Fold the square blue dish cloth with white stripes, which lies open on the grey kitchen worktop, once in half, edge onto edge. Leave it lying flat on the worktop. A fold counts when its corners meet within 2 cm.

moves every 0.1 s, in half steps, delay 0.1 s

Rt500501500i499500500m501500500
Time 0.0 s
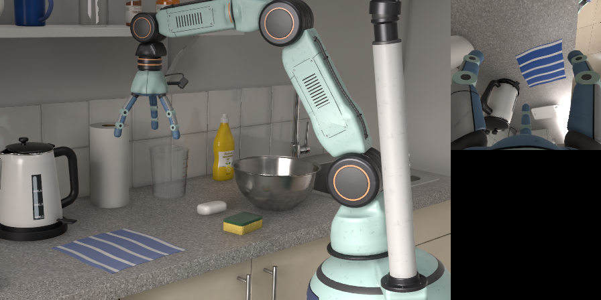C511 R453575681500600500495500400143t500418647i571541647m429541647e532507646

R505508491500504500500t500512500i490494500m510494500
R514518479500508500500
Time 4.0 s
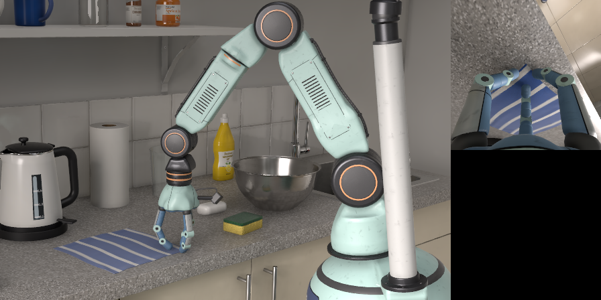C511 R473638649500600500454500411026t500479647i518510647m482510646e527509639

Rt500505500i495498500m504498500
Rt500505500i495498500m504498500
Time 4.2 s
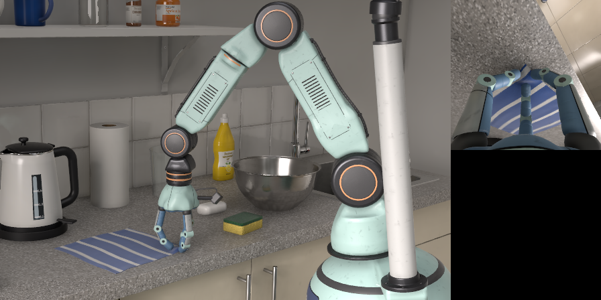C511 R473638649500600500454500411021t500481647i516509647m485509646e527509639

Rt500506500i495498500m504498500
Rt500506500i496497500m503498501
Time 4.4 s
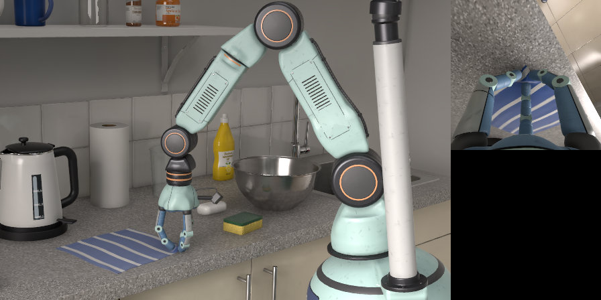C511 R473638650500600500454500411015t500483647i513508647m487508646e527509639

Rt500506500i496497500m503498501
R500510498t500506500i495497500m504498500
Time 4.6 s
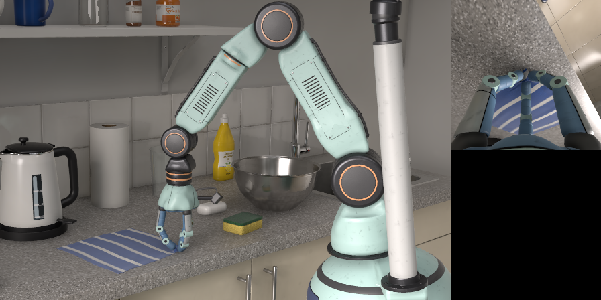C511 R473638649500600500454500411010t500487647i510506647m489506646e527509639

Rt500506500i495497500m504497500
Rt500506499i495497499m504497500
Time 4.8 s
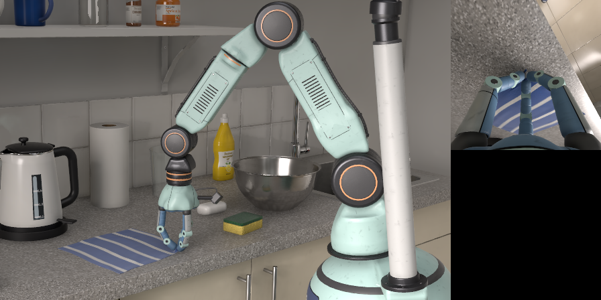C511 R473638650500600500454500411005t500489647i508505647m491505647e527509639

Rt500507499i494496499m505497500
Rt500504498i497498498m502499499
Rt500515492i483490489m516491490
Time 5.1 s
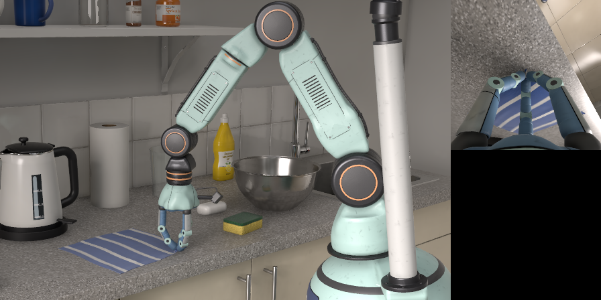C511 R473637649500600500454500411004t500490648i508505648m492505648e528508639

Rt500526484i470483476m528484477
Rt500532478i464479466m535480467
Rm535480468
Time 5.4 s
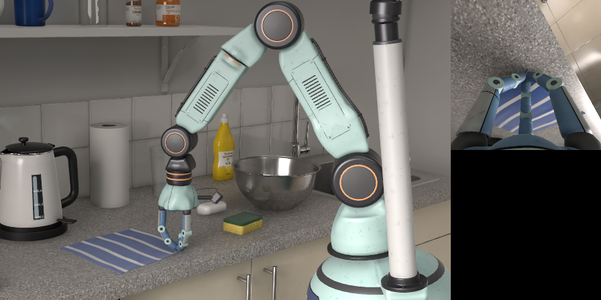C511 R473638649500600500454500411001t500492647i507505647m493505647e527509639

hold
Ri465479467
hold
R498508498
R492496499500502498500
R484482498500506500500
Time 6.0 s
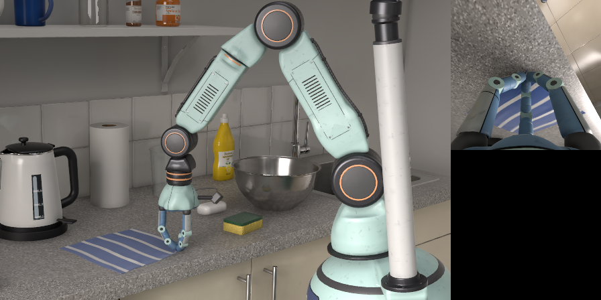C511 R473638649500600500454500411001t500492647i507505647m493505647e527509639

R470470499500512500500t500530479
R460466502500518500500
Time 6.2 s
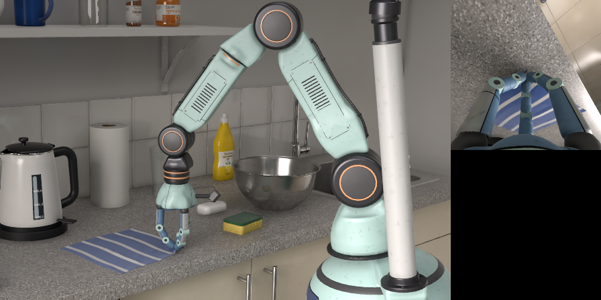C511 R472636649500600500452500412001t500492647i507505647m493505647e528508638

R450472505500522500500
R446478505500524500500
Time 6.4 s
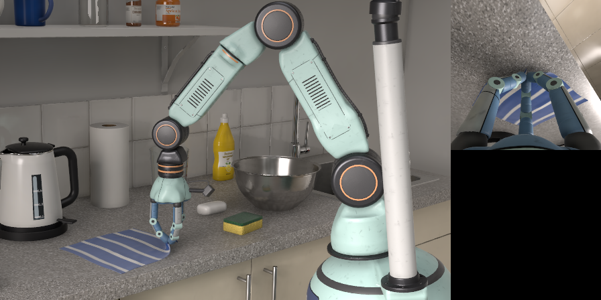C511 R467632649500600500447500415001t500492647i507505647m493505647e527509638

R444482505500528500500
R442484508500532500500
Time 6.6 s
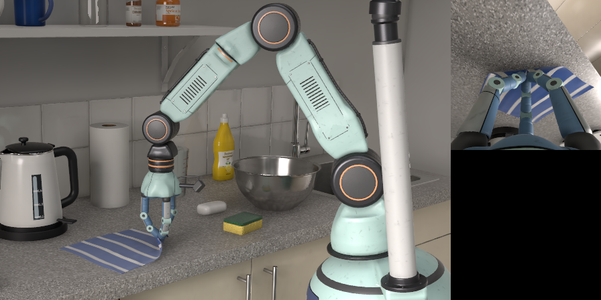C511 R462630650500600500439500420001t500492647i507505647m493505647e525510639

R445490511500532500500m534480468
R445494513500532502500
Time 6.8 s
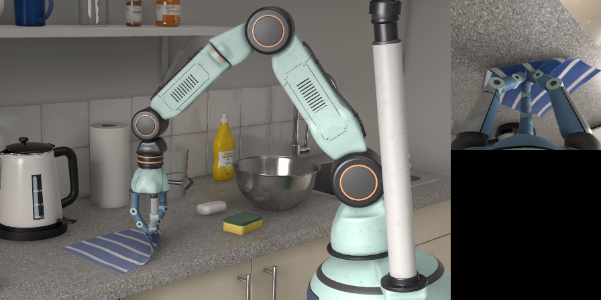C511 R455628650501600500430500428001t500492647i506505647m493505647e522512639

R443496516500532502500
R444498520500532500500
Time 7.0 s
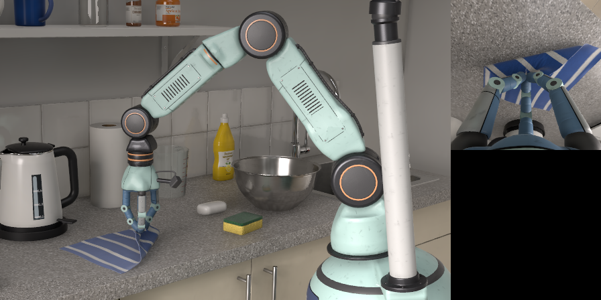C511 R449627652500600500422500437000t500492647i506505647m493504647e519514640

R446500523500530500500
R448500527500530502500
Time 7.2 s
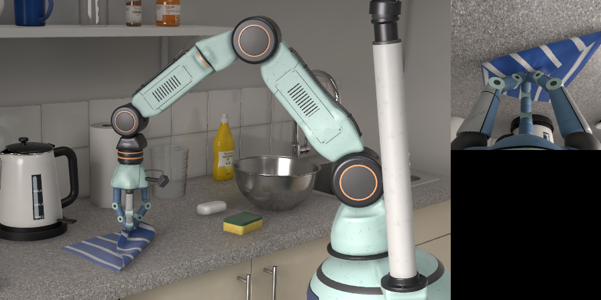C511 R443626654501600500415500447000t500492647i506505647m493504647e515518641

R453500531500532502500
R457502532500532500500
